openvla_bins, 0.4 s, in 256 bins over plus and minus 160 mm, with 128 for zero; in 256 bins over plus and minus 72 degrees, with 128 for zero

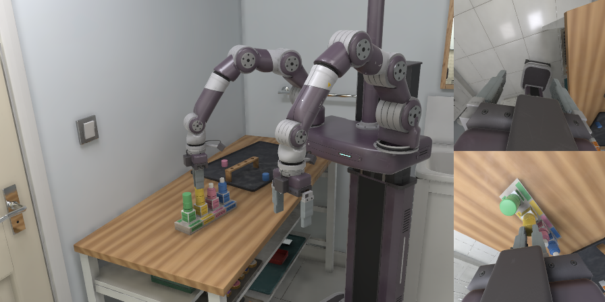R -100 118 1504, 4 95 32, -36 -28 89, 14. L 173 168 1121, 5 94 32, -58 -24 78, 94. Base. Camera 742, -5 -94 -32

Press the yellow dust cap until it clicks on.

129 138 132 128 128 128 39 129 128 128 128 128 128 255 128 128 128
